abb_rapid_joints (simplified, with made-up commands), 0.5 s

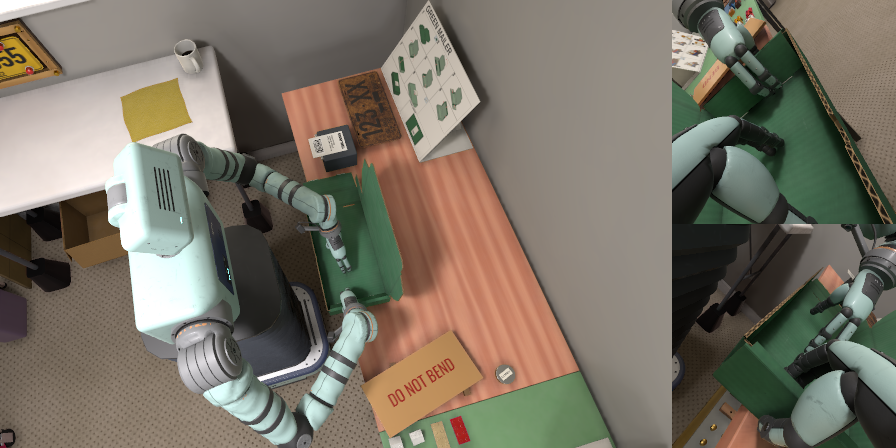R joints 16 38 -37 109 88 -79 -24, 327 -123 878, 0 1 -100, 6 100 1, 25, tips 12 22 103, 18 60 105, 4 60 105. L joints 20 23 -41 106 68 -85 0, 338 34 878, -1 7 -100, -25 96 7, 81, tips 13 11 103, 18 -89 104, 3 -91 105. Torso joints 366. Base. Camera 278 -418 2202, 6 39 -92, 96 -27 -5
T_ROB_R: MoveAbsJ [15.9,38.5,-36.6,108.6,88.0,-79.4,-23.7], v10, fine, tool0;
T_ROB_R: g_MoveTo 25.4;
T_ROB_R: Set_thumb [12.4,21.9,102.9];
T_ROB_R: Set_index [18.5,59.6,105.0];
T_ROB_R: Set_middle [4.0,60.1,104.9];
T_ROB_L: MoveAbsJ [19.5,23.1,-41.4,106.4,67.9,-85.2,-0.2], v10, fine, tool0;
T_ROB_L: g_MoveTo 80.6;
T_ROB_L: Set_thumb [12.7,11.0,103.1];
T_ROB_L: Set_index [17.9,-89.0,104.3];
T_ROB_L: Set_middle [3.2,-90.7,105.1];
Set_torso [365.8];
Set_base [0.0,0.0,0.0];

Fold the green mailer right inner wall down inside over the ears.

T_ROB_R: MoveAbsJ [16.1,38.4,-36.6,108.3,88.2,-79.4,-23.9], v10, fine, tool0;
T_ROB_R: g_MoveTo 0.4;
T_ROB_R: Set_thumb [15.8,52.5,90.9];
T_ROB_R: Set_index [16.8,39.6,98.5];
T_ROB_R: Set_middle [4.0,47.7,101.1];
T_ROB_L: MoveAbsJ [20.4,22.7,-42.4,104.3,67.7,-87.4,1.4], v20, fine, tool0;
T_ROB_L: g_MoveTo 72.7;
T_ROB_L: Set_thumb [12.9,10.4,102.8];
T_ROB_L: Set_index [18.8,-89.7,104.1];
T_ROB_L: Set_middle [3.1,-75.4,108.7];
Set_base [0.1,0.0,0.0];
